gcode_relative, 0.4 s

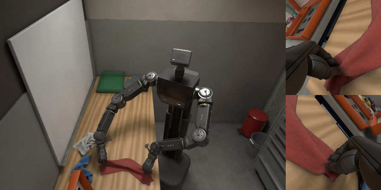R 633 -264 46, -1 0 -100, 71 70 0, 0, tips 12 33 105, 18 43 106, 4 43 106, -10 39 103, -23 40 92. L 542 21 46, 0 0 -100, -99 10 0, 0, tips 14 -33 105, 18 -45 106, 4 -41 105, -11 -38 103, -23 -40 92. Base. Camera 1221 365 1254, -70 -40 -59, -51 86 2

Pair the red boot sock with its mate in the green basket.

T1 G91 G1 X3.3 Y1.7 Z-0.8 A0.0 B0.0 C0.0 S0.5
T2 G91 G1 X1.9 Y0.9 Z-1.5
